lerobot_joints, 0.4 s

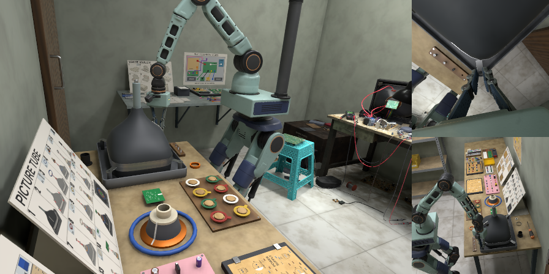R joints 7 39 -7 119 12 22 -81, 432 -93 72, 0 0 -100, 84 -55 0, 15. Torso joints 361. Base. Camera 783 1049 480, -44 -83 -34, -89 45 6
{"j1.pos": 7.1, "j2.pos": 39.4, "j3.pos": -7.0, "j4.pos": 119.4, "j5.pos": 12.4, "j6.pos": 22.1, "j7.pos": -80.9, "grip.pos": 11, "t1.pos": 361.2, "forward.pos": 0.0, "left.pos": 0.0, "turn_left.pos": 0.0}

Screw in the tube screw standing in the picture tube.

{"j1.pos": 6.9, "j2.pos": 39.3, "j3.pos": -7.3, "j4.pos": 119.4, "j5.pos": 12.6, "j6.pos": 22.3, "j7.pos": -80.1, "grip.pos": 6, "t1.pos": 361.1, "forward.pos": 0.2, "left.pos": -0.2, "turn_left.pos": 0.0}
